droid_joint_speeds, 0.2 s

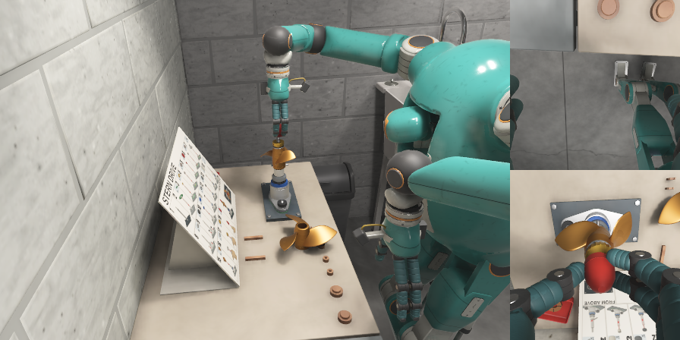R joints 93 61 -61 108 98 -97 -23, 440 -161 1036, 1 1 -100, -2 100 1, 17, tips 0 -16 144, 12 18 146, -12 19 146. L joints 53 97 -53 142 -94 75 -28, 276 307 907, 0 0 -100, 0 -100 0, 126, tips 0 75 145, 12 -74 147, -12 -74 147. Torso joints 474. Base. Camera 535 842 1453, -2 -88 -47, -100 5 -5

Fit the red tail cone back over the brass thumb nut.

[0.00, 0.01, 0.00, 0.02, 0.00, 0.00, 0.00, 0.98, 0.000, 0.000, 0.000, 0.000, 0.000, 0.000, 0.000, 0.000, 0.000, 0.00, 0.00, 0.00, 0.00, 0.00, 0.00, 0.00, 0.00, 0.000, 0.000, 0.000, 0.000, 0.000, 0.000, 0.000, 0.000, 0.000, 0.000, 0.000, 0.000, 0.00]
